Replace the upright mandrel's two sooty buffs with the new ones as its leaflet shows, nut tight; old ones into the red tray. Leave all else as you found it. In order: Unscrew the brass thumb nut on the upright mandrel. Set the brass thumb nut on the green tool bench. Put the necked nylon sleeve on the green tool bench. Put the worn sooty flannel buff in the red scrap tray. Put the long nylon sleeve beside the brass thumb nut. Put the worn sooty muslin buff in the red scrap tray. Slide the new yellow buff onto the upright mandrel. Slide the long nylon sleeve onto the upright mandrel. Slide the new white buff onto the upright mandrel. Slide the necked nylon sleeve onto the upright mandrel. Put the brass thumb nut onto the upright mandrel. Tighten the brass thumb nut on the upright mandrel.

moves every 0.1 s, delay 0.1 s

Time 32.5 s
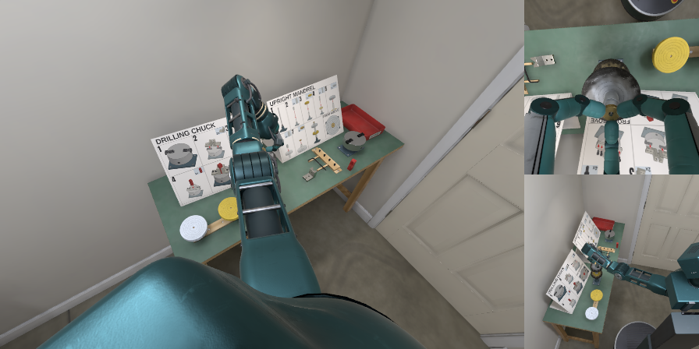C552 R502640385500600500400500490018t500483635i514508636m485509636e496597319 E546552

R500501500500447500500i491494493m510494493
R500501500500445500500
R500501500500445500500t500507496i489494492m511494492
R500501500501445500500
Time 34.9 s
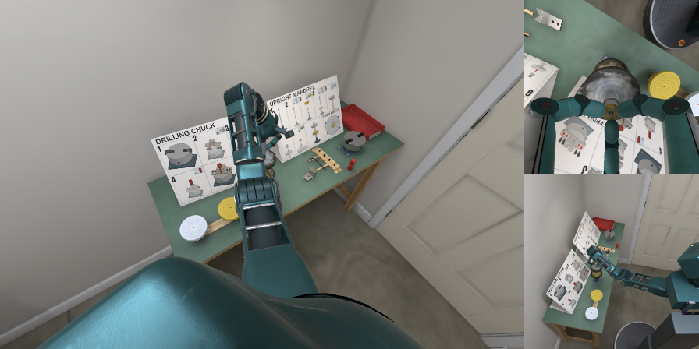C552 R502640385500600500424500435018t500482636i514508636m485509636e499609313 E546552

R500502500500446500500
R500501500501461500500t500501500i498499499m502499499
R500501500501482500500t500499500i501500500m499500500
R500502500500510500500
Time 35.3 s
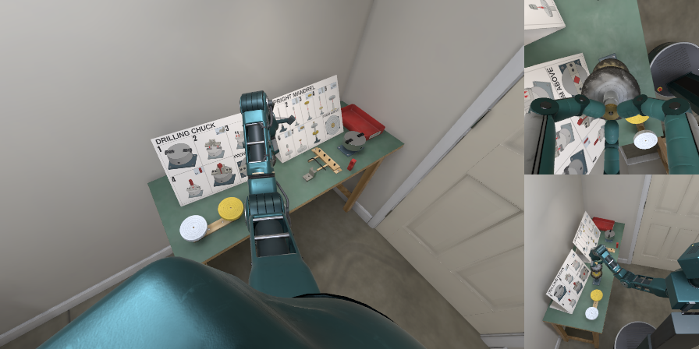C552 R502640385500600500476500403018t500482636i514508636m485509636e503613310 E546552

R500502500500535500500t500498500i502501500m498501500
R500501500500550500500t500497500i503502500m497502500
R500500500500554500500t500496500i504502500m496502500
R499499501500554500500t500496500
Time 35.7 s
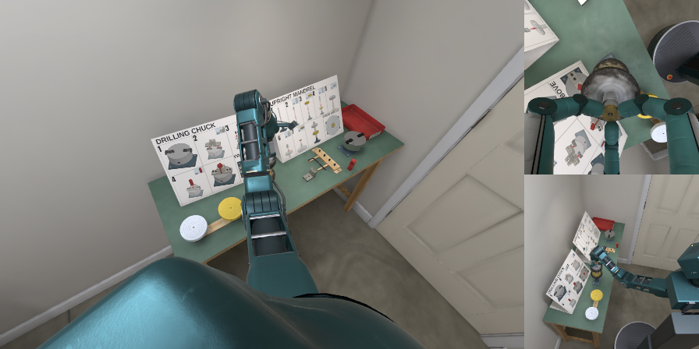C552 R502640385499600500432499426024t500479636i517510636m483510636e498608313 E546552

R500499501500553499500t500502501i500500501m500500501
R500499500500550499500t500506501i496498501m504498501
R500499500500545499500i496498500
R500499500500534500500t500505500i495497500m505497500
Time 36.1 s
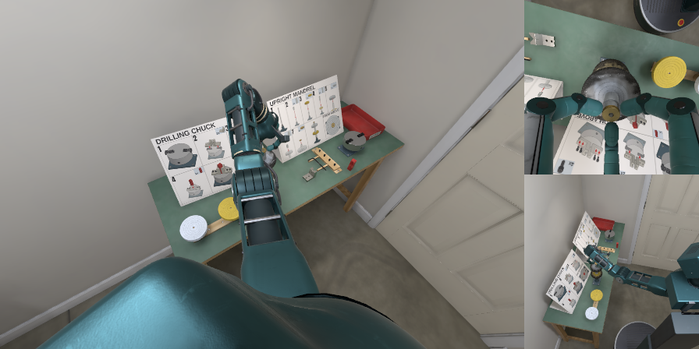C552 R502640385500600500400500491022t500481637i517510637m483510637e495592320 E546552

R500500500500518500500t500503498i495497497m505497497
Rt500505495i492496494m507496494
Rt500502497i496498496m504498496
Ri497498497m503498497
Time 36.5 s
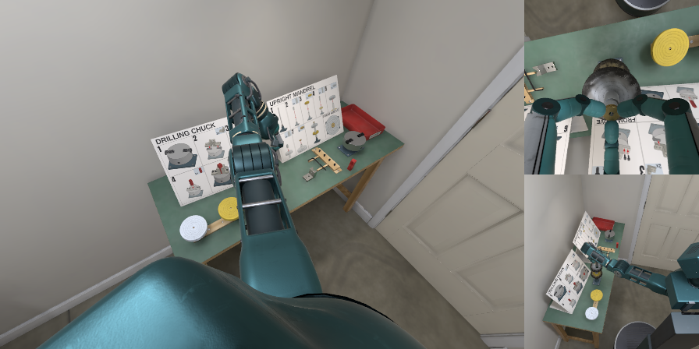C552 R502640385500600500401500515018t500483636i514508636m485509636e495585322 E546552

Ri497498498
Rt500502499m503498498
R500500500500493500500
R500500500500478500500
R500500500500465500500
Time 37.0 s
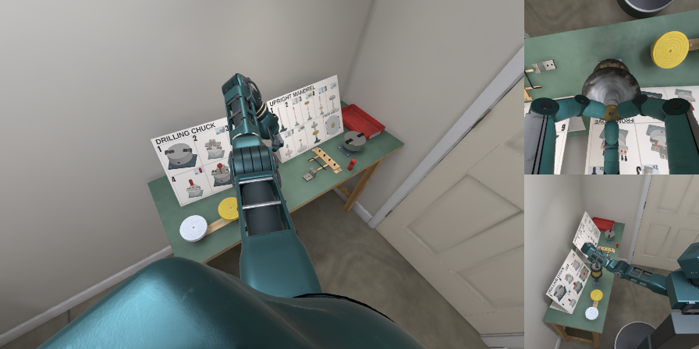C552 R502640385500600500400500502018t500483635i515508636m485509636e495591321 E546552

R500501500500456500500
R500501500500449500500
R500501499501446500500m504498498
R500501499501446500500i496497498
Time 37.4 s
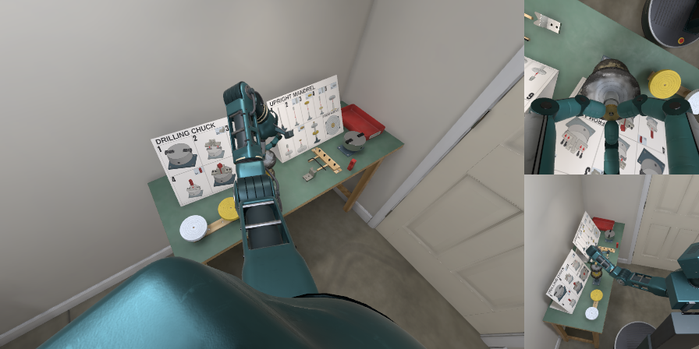C552 R502640385500600500422500438018t500483635i514508636m485509636e498607314 E546552

R500501500500446500500
R500501500500449500500t500502499i497498498m503498498
R500501500501467500500t500501500i499499500m501499500
R500501500500490501500t500499500i501500500m499500500
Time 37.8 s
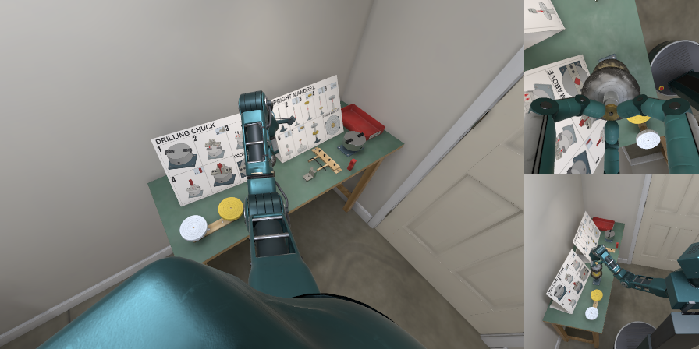C552 R502640385501600500476500403018t500482636i514508636m485509636e503613310 E546552

R500501500500519501500t500498500i501501500m499501500
R499501500500541500500t500497500i502501500m498501500
R499501500500551500500t500497500i503502500m497502500
R500500500500554500500t500497500i503502500m497502500
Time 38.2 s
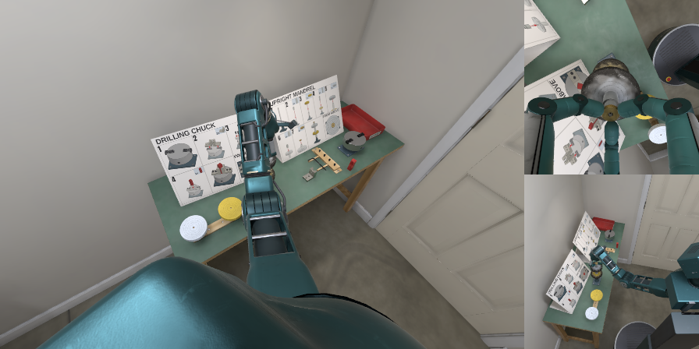C552 R502640385500600500443500418022t500480636i516509636m483510636e501612311 E546552

R500499500500554500500i503502500
R500499501500553499500t500504501i498499501m502499501
R500499501500548499500t500505501i496498501m503498501
R500499501500543499500t500505500m504498500
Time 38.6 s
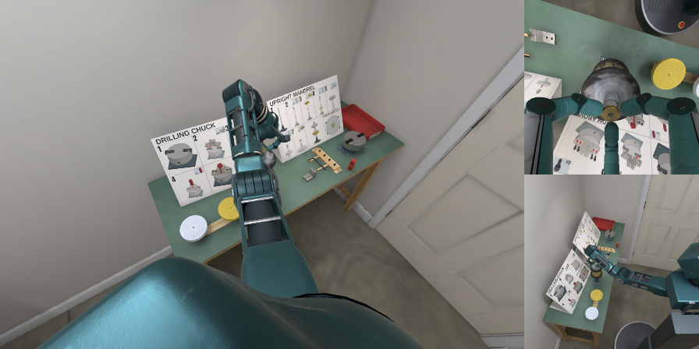C552 R502640385500600500401500488022t500481637i516510637m483510637e496596319 E546552

R500499500500530500500t500499500i496498500m504497500
Rt500506496i491495494m508495495
R500501500500492500500t500508494i488493490m510494492
R501501500500474500500t500505497i493496494m507496495
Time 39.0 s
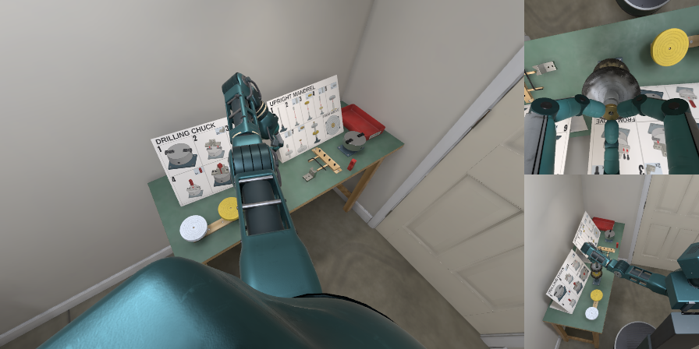C552 R502640385500600500400500510018t500482636i514508637m485509636e495588322 E546552

R500501500500461500500t500504498i494496496m506497496
R500501500500453500500i493496495m506496495
R500501500500447500500t500505497
R500501500500445500500
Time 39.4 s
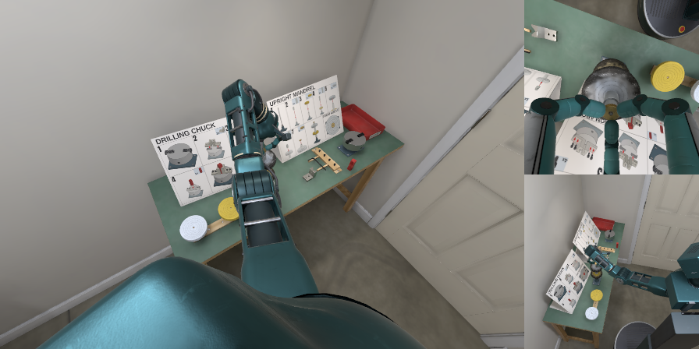C552 R502639385500600500414500449018t500482636i514508636m485509636e497604315 E546552

R500501500500445500500m507496495
R500501500500445500500i492495494
R500501500501453500500t500503498i495497497m505497497
R500501500501474500500t500501500i499499500m501500500
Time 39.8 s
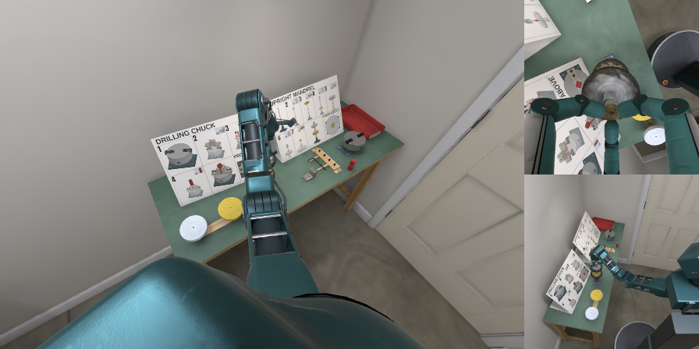C552 R502639385500600500471500404018t500482636i514508636m485509636e502613310 E546552

R500501500500500501500t500499500i501500500m499500500
R500502500500527501500t500498500i502501500m498501500
R499502500500545500500t500497500i503502500m498501500
R499501500500553500500t500497500i503502500m497502500
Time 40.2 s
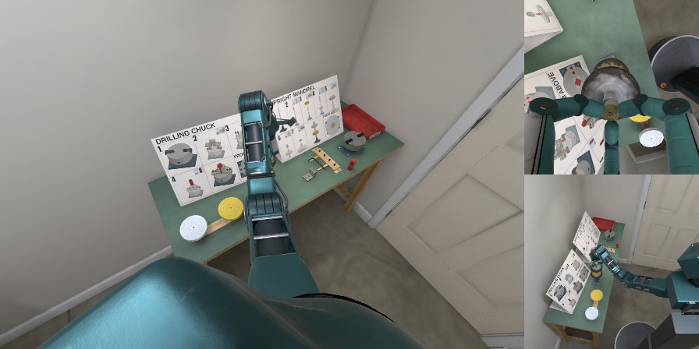C552 R502640385499600500446499416022t500480636i516509637m483510636e500611311 E546552

R500499500500554499500t500496500i503502500m497502500
R500499500500554499500
R500499501500552499500t500506501i496497500m504498501
R500499501500547500500t500506501i496497500m504498501
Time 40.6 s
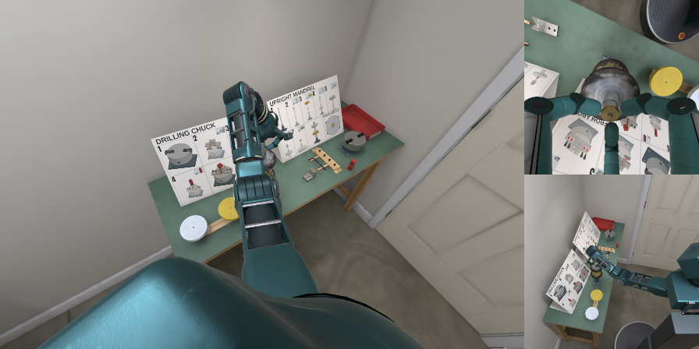C552 R502640385500600500403500477026t500478636i518510637m481511636e496599318 E546552

R500499501500540500500i495497500m504498500
R501500500500524500500t500500499i499500499m501499499
R500500499500507500500t500509493i487492490m513493490
R500501500500486500500t500511492i485491487m515491488
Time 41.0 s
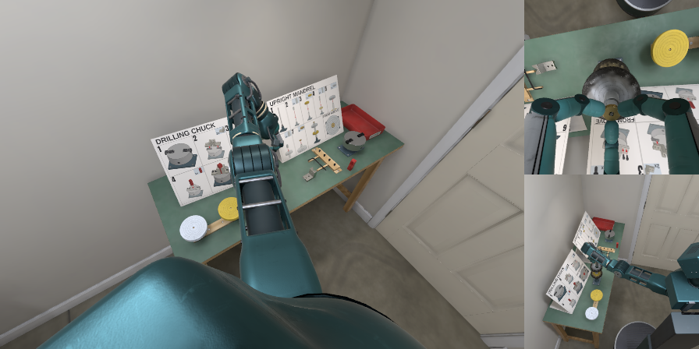C552 R502640385500600500401500514018t500483635i514508636m485509636e496586322 E546552

R500501500500470500500t500508495i488493491m512493491
R500501500500458500500
R500501500500451500500t500509495i487492490m513492490
R500501500500447500500
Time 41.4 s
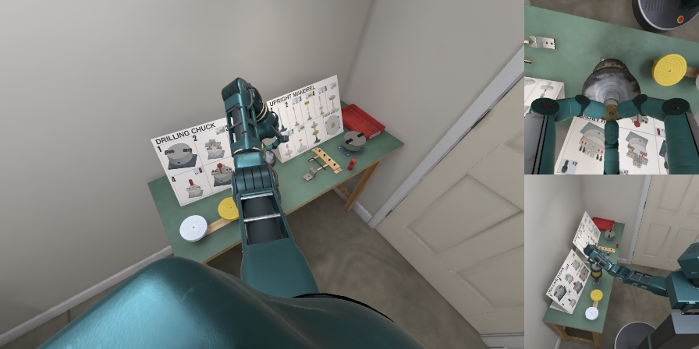C552 R502640385500600500408499461018t500483635i514508636m485509636e496602316 E546552

R500501499500445500500t500510494i486492489m514492489
R500501499501445500500i485491488m515491489
R500501499501445500500
R500501499501458500500t500505497i492496495m508496495
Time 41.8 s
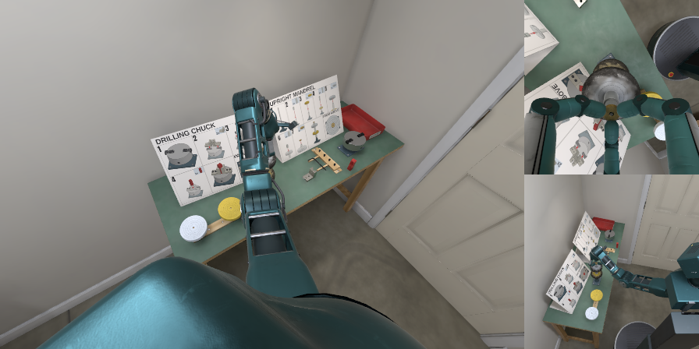C552 R502640385500600500461500408018t500483635i514508636m485509636e501612310 E546552

R500501499500480500500t500499500i499500500m501500500
R500501499500508500500i501501500m499501500
R499501499500533500500t500498500i502501500m498501500
R499501500500548500500t500497500i503502500m497501500
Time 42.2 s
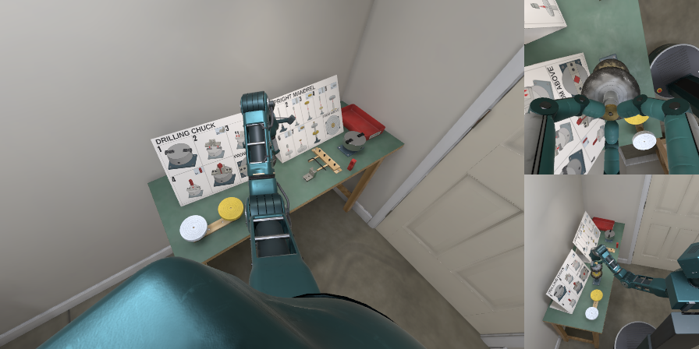C552 R502640385500600500458500409020t500481635i515509636m484509636e501612311 E546552

R500501500500553500500t500496500i503502500m497502500
R500500501500554500500t500496500i503502500m497502500
R500499501500554500500t500500501i501500500m501500500
R500499501500550499500t500505501i496498500m504498500
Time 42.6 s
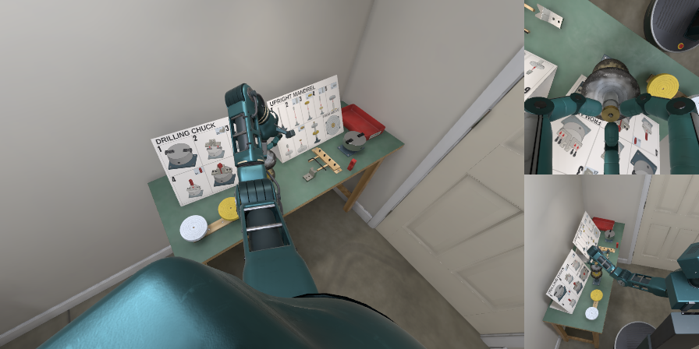C552 R502640385499600500406499465027t500477636i518511636m481511636e496601316 E546552

R500499500500545499500
R500499500500536500500t500505500i496498500m504498500
R500500500500520500500t500502498i497498498m503498498
R500500500500501500500t500504497i494497496m506497496
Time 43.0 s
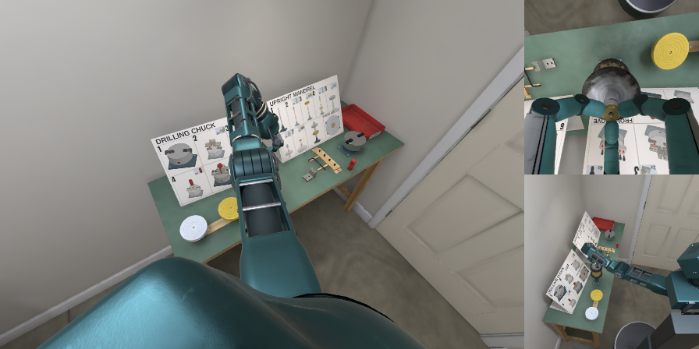C552 R502640385500600500401500514019t500482636i515509637m484509637e496586322 E546552

R500501500500480500500t500502498i496498497m504498497
R500501500500466500500t500501499
R500501500500456500500
R500501499500449500500
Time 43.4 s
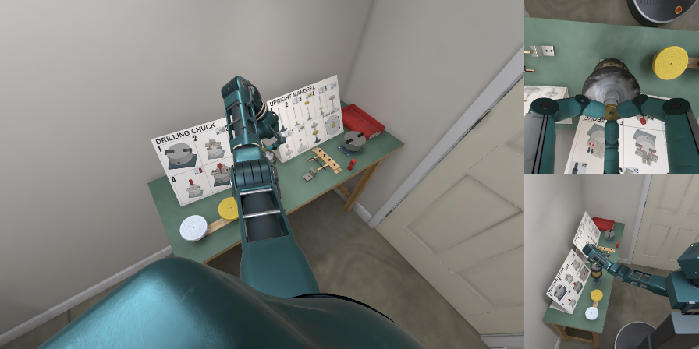C552 R502639385500600500403500474018t500482635i515508636m485509636e496599318 E546552

R500501499500446500500
R500501500500445500500
R500501500500445500500
R500501500501447500500i498499499m502499499
